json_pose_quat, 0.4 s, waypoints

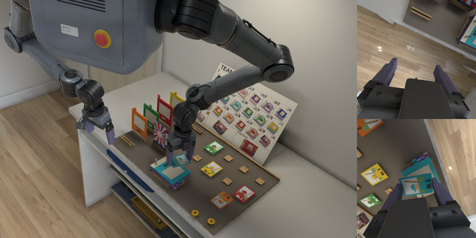R 165 -210 103, -2 0 -100, -74 67 2, 75. L 93 84 165, 17 -3 -99, -22 -98 0, 94. Base. Camera -803 -502 1053, 76 24 -60, 36 -93 8
{"right": {"position": [0.165, -0.210, 0.103], "rotation": [0.011, 0.403, -0.915, -0.004], "gripper": 0.075}, "left": {"position": [0.093, 0.084, 0.165], "rotation": [0.007, 0.990, -0.109, 0.086], "gripper": 0.094}, "base": [0.000, 0.000, 0.000]}

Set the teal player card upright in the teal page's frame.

{"right": {"position": [0.153, -0.204, 0.090], "rotation": [-0.003, 0.535, -0.845, -0.003], "gripper": 0.065}, "left": {"position": [0.093, 0.085, 0.165]}}
